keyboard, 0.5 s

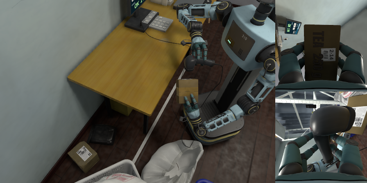R 329 746 778, 3 26 -97, -1 97 26, 34, tips 19 -24 130, 19 27 130, -19 32 131, -19 -13 130. L 278 936 681, -38 -65 66, 4 -72 -69, 60, tips 19 40 131, 19 -36 131, -19 -37 131, -19 39 131. Camera 1767, 0 79 61, 100 1 0

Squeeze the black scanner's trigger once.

R> a90 f50 w42 i1 e4 x11 thumb 0 -12 4 index 0 19 7 middle 0 19 8 ring 0 -17 10 L> x15
